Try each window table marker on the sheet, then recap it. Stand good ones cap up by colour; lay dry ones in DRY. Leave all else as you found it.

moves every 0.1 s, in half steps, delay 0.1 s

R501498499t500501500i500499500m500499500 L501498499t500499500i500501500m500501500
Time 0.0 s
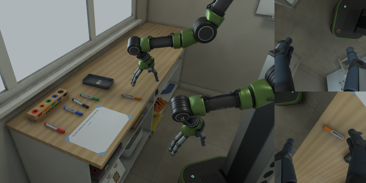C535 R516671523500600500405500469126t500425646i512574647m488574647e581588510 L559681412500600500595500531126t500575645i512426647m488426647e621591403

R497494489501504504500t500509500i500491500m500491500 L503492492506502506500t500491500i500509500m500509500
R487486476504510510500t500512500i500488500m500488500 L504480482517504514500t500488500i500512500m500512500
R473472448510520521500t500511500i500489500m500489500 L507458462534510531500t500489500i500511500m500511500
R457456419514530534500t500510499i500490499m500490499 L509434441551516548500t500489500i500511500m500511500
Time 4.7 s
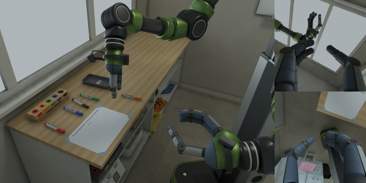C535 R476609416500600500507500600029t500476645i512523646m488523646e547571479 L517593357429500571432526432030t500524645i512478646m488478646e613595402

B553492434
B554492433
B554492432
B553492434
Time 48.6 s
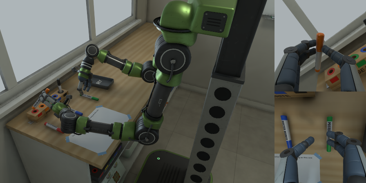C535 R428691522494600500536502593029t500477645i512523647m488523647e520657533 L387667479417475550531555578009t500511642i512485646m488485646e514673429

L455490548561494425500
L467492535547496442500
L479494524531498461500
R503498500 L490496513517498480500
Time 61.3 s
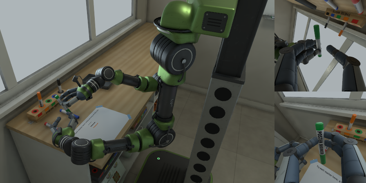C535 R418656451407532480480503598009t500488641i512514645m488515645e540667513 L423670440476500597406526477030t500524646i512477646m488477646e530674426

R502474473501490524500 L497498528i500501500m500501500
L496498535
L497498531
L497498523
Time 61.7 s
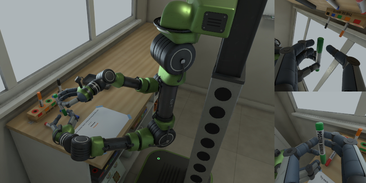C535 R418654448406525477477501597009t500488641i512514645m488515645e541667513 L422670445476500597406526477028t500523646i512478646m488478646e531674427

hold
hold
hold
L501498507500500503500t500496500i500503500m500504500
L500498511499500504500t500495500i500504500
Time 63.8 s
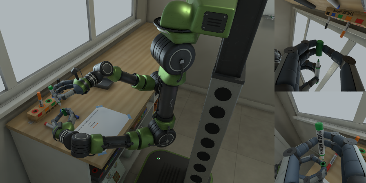C535 R415642448406525477476501597009t500488641i512514645m488514645e535664511 L421670448476500597406525477009t500512643i512485646m488486646e532674427

hold
R503498500
hold
hold
R504498501 Lt500462472i500535479m500536478
Rt500531482i500466479
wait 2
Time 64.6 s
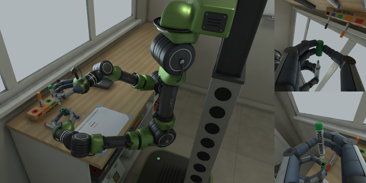C535 R415642448406525477476501597009t500487642i512514645m488514645e535664511 L421670448476500597406524477009t500512643i512485646m488486646e532674427

R514498503
R530498507
R555500516
R576500523
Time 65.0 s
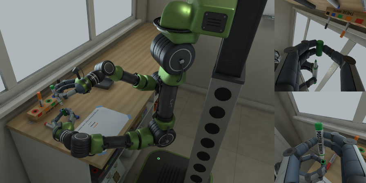C535 R419642449406525477476501597009t500487642i512513645m488513645e538666512 L421670448476500597406525477009t500512643i512485646m488486646e532674427

R599508529
R612518533
R614540533
R607564532 Lt500462473
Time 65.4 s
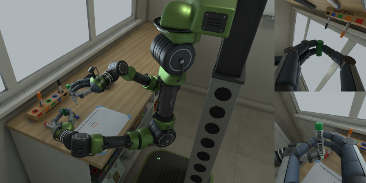C535 R437645454406525477476501597009t500487642i512513645m488513645e554672519 L421670448476500597406524477009t500512643i512485646m488486646e532674427

R586596527
R564620519
R537638512
R520644506
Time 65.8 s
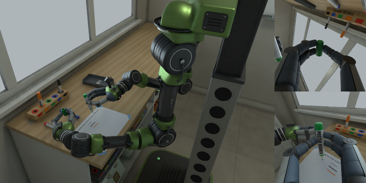C535 R450668458406525477476501597009t500487642i512513645m488513645e571674527 L421670448476500597406524477009t500512643i512485646m488486646e531674427

R507630504
R504608504
R503572503
R503542503
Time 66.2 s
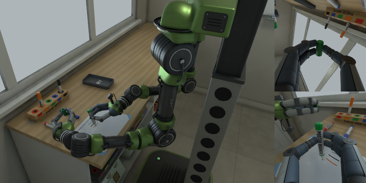C535 R450685458406525477477501597009t500487642i512513645m488513645e575674529 L421670448476500597406524477009t500512643i512485646m488486646e531674427

R504516507 Lt500463474i500536478m500536477
R508506511
R513504518
R515502524
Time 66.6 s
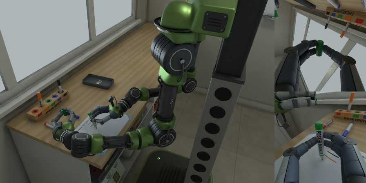C535 R451687460406525477477501597009t500487642i512513645m488513644e576674530 L421670448476500597406524477009t500512643i512485646m488486646e531674427

R515502530
R517502531
R515502530
R515502524
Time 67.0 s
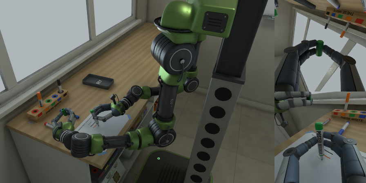C535 R453687465406525477477501597009t500486642i512513644m488513644e580674531 L421670448476500597406524477009t500512643i512485646m488486646e531674427

R510502518
hold
R504502504
hold
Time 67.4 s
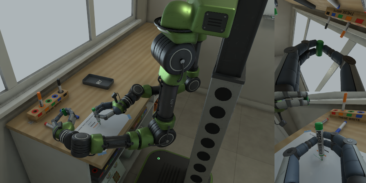C535 R454687467406525477477501597009t500486642i512513644m488513644e582674532 L421670448476500597406524477009t500512643i512485646m488486646e531674427

hold
R504492501
R504478501
R503442500 Lt500463475i500536477m500537476
R501408499501500501500
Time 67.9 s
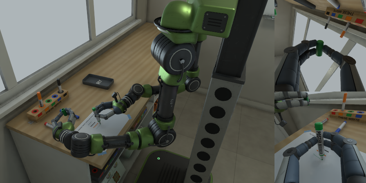C535 R455685467406525477477501597009t500486642i512513644m488513644e582674532 L421670448476500597406525477009t500512643i512485646m488486646e531674427

R499376499
R493360496
R477356489
R459366479
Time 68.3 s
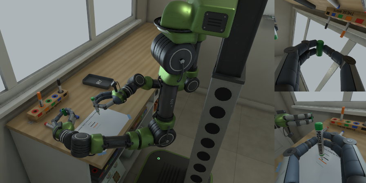C535 R454664467406525477476501597009t500486642i512513644m488513644e576674529 L421670448476500597406524477009t500512644i512486646m488486646e531674427

R438390469
R422418459
R413446454
R411464453
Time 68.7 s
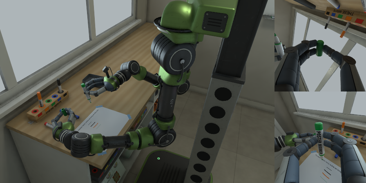C535 R442646461406525477477501597009t500486642i512513644m488513644e557673521 L421670448476500597406525477009t500512644i512486646m488486646e531674427

R414478456
R421486460
R429492463
R437496467
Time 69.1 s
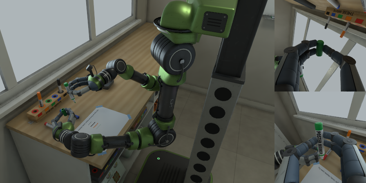C535 R426642453406525477477501597009t500486642i512513644m488513644e543668514 L421670448476500597406525477009t500512644i512486646m488486646e532674427

R449502474
R463508480
R480514489
R492516494
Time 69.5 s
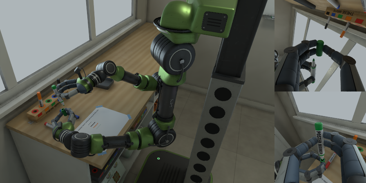C535 R417643448406525477477501597009t500486642i512513644m488513644e537665511 L421670448476500597406525477009t500512644i512486646m488486646e532674427

hold
R503504500
hold
hold
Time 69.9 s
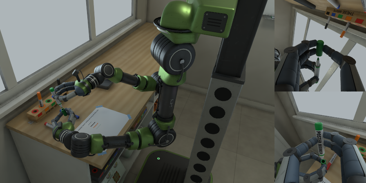C535 R417645447406525477477501597009t500486642i512513644m488513644e537665511 L421670448476500597406524477009t500512644i512486646m488486646e532674427

R504500501
R503502503501498501500 Lt500463476
R503508503
R504514504
R507520504
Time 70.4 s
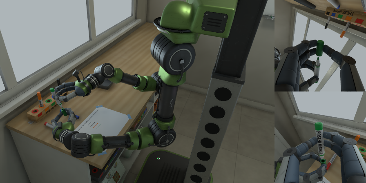C535 R417646447406524476476500597009t500486642i512513644m488513644e537665512 L421670448476500597406524477009t500513644i512486645m488486646e532674427

R507526504
R510530504
R511534503
R511534503501500499500 L503498500501500501500
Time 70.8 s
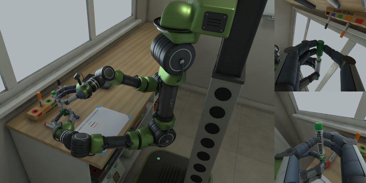C535 R418651448406524476476500597009t500486642i512513644m488513644e540667513 L421670448476500597406524477009t500513644i512486645m488487645e532674427

R511532503
R511530503501500496500 L501498501504498501500
R511536503
R511538503501500493500 L500492500504498501500
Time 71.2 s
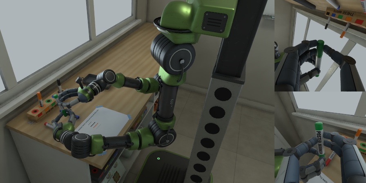C535 R419655448406525477476500597009t500486642i512513644m488513644e542667513 L421671448476499597406525477009t500513644i512487645m488487645e532674427

R513538501t500536474i500470483m500470483 Lt500459468i500533481m500533480
R513534501
R511532500
R510530501
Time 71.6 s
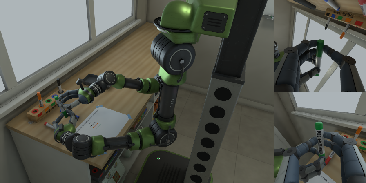C535 R419657448406525477476500597009t500487642i512514645m488513645e542668514 L421673448476499597406525477009t500512644i512486645m488486646e533674427

hold
L496478499504500504500
hold
hold
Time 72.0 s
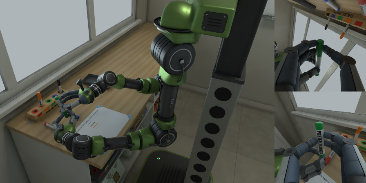C535 R419657448406525477476500597009t500487642i512514645m488513645e542668514 L421673448476498597406525477009t500512643i512486645m488486646e533674427

hold
R507522501 L499478499501498501500
R507514501501500496500
R503500500501500499500 L496476499499500501500
R500490500501500501500 Lt500468479i500526487m500527486
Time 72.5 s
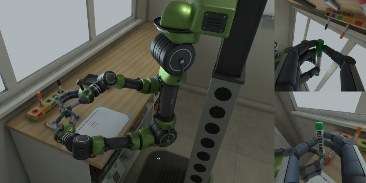C535 R419656448406525477476500597009t500487641i512514645m488514645e542667513 L421672448476499597406525477009t500512643i512486645m488486646e533674427

R499486499 L499482499497502500500t500488495i500510497m500510497
R500486500499498501500 L500488500497500500500t500501500i500499500m500499500
R500490500 L503492497t500502500i500499500m500498500
R501494504500500500500 L503496494t500503500i500498500m500497500
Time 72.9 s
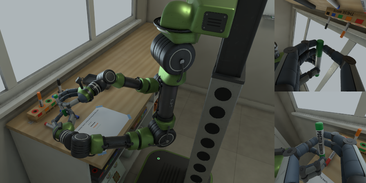C535 R418654448406524477476500597009t500488641i512514645m488514645e541667513 L421670448476500597406524477013t500514644i512484646m488484647e532674427

R503500517499504496500 L506500483496500499500t500503500i500497500m500497500
R505506537497508489500 L507504473489498494500t500507501i500494500m500495500
R510518572494512477500t500534477i500468482 L504512476473492484500t500507501i500495500
R514526605493518467500 L499522487455484471500t500506501
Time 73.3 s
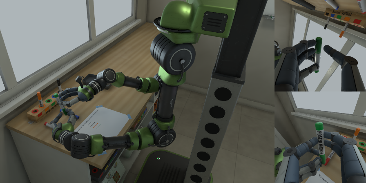C535 R419655452406528479479502598009t500488641i512514645m488514645e542668515 L421671444475505597407525475023t500519645i512480646m488480647e531674427

R518534626492522460500 L490530504437478461500
R516534633492524458500 L483536517424474454500m500499500
R515538637492526455500 L479538524415470451500
R515538640492526455500 L474542525410468449500
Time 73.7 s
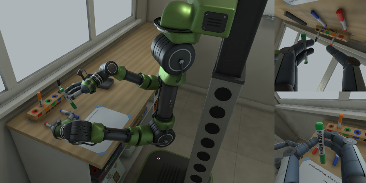C535 R421661474414549489492510599009t500488641i512514645m488514645e544669521 L419678445470546583418533453029t500523645i512477646m488478647e528674426

R515540643490528453500 L473542527407466449500
R515540646490528453500 L470544530406466447500
R515540649492528452500 L472542531410468449500
R516540650492528452500 L473538530417470453500
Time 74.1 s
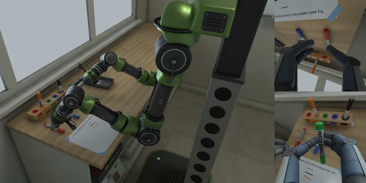C535 R423669499430571498512515598009t500488641i512514645m488514645e542669526 L414687449481590539440521423029t500523645i512477646m488477647e509672431

R516542650492528452500 L481528524435476463500
R516540650492528452500 L490518516456484476500
R515540649490526450500 L497508506476492487500
R515540649490526450500
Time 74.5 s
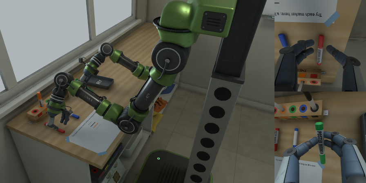C535 R426677526454589503533513594009t500488641i512514645m488514645e535666534 L411693452499600503454502411029t500523645i512477646m488477647e496667440

R515542649490528453500
R515542649490528453500
R513538636493524456500
R512532617493520462500
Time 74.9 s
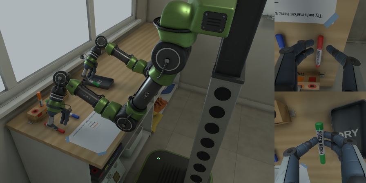C535 R429686552482598502551507586009t500488641i512514645m488514645e525659544 L411693452500600500454500411029t500523645i512477646m488477647e495666440

R509522583496516473500
R507512550499510484500
R504504521
hold
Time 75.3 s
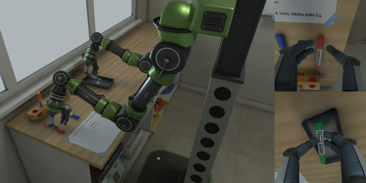C535 R430690567498600501559501581009t500488641i512514645m488514645e520654550 L411693452500600500454500411029t500523645i512477646m488477647e496666440

hold
R500498500500500500500
hold
hold
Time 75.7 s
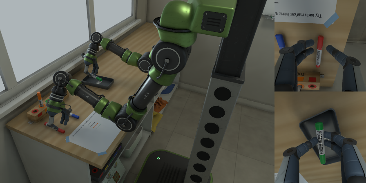C535 R430690567499600501559500581009t500488641i512514645m488514645e520654550 L411693452500600500454500411029t500523645i512477646m488477647e496666440

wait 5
R503510500 L501508499
R503520500 L501520499
R503536500500502500500t500533477i500468481m500468481 L501534499
R503544500t500526484i500475487m500475487 L501540499t500497500i500503500m500504500
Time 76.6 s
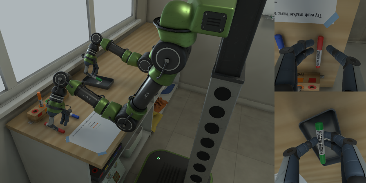C535 R430692567499600501559500581009t500488641i512514645m488514645e520655550 L411695452500600500454500411029t500523645i512477646m488477647e496667440

R501544499t500510496i500491497m500491497 L501534499t500496500i500504500m500505500
R501532499t500499500i500500501m500500501 L501526499t500496500i500504500m500505500
R501518499t500501500i500499500m500499500 L501514499499500501500t500496500i500504500m500505500
R503508500t500501499i500499499m500499499 Lt500496500i500504500m500505500
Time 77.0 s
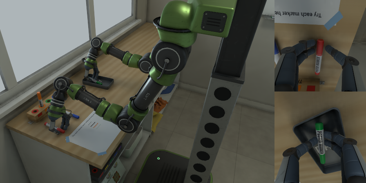C535 R430700567499600501559500580013t500486642i512516646m488516646e521655550 L411701452500600500454500411020t500519645i512481646m488482647e498667439

Rt500502499 L503504500t500496500i500504500m500505500
Ri500498499m500498499 Lt500496500i500504500m500505500
Rt500503499m500497499 Lt500496500i500504500m500505500
Rt500494503i500500501m500499500 Lt500501500i500501500m500499500
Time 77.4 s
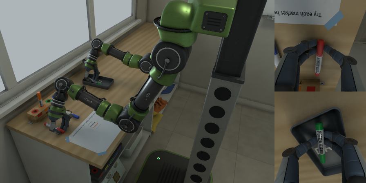C535 R431700567499600501559500580013t500486642i512516646m488516646e522655550 L411701452499600500454499411015t500516645i512485647m488485647e498667439

Rt500500502i500496499m500496499 Lt500483492i500513495m500513494
Rt500506498i500491497m500492497 Lt500468480i500525487m500526486
Rt500509497i500493497 Lt500458468i500535479m500536479
R500498497t500505499i500495499m500495499 Lt500461470
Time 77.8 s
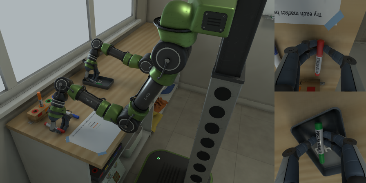C535 R430700567499600501559500580012t500484643i512513645m488513645e521655550 L411701452500600500454500411010t500513643i512486646m488486646e498667439

Rt500502500i500497500m500497500 Lt500462472
Rt500501500i500499500m500498500 Lt500463474m500536479
Rt500500501m500499500
Rt500499500i500500499m500499500
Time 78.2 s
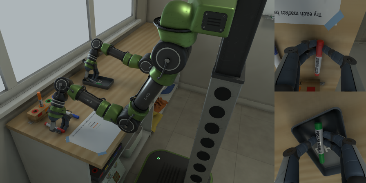C535 R430700567499600501559500580013t500484644i512514646m488513646e521655549 L411701452500600500454500411009t500512642i512486646m488486646e498667439

Rt500499500i500501500m500501500
Ri500500501m500500501
R500498500m500499500 L503498497500500500500
Ri500499500m500499500 L503492497501500501500
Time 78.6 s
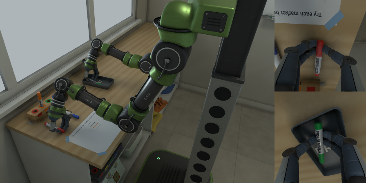C535 R430700567499600501559500580015t500482644i512514647m488514646e521655549 L411701452500600500454500411009t500512642i512486646m488486646e498667439

R501488499t500499500i500501499m500501499 L506478497511504506500
R501472499t500497500i500503499m500503499 L509460494525508514500
R501454487501498504500m500503500 L517446489545514526500
R502438467501494510500t500499501i500504501m500505501 L521440485566522539500t500464475i500536479m500537478
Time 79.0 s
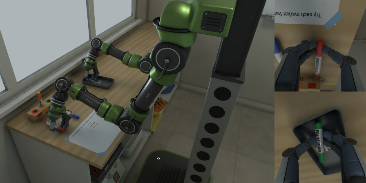C535 R430696567498600501559500581019t500480644i512516646m488516646e521655549 L412696452493599513450508414009t500512642i512486646m488486646e502669436

R503434435504488518500t500498501i500505501m500506501 L527438482582528548500
R503436401507482530500t500498501 L528436480590530554500
R501444376508478540500t500498500i500503500 L528436483593530554500
R499450363508476545500i500502500 L527438485593530554500
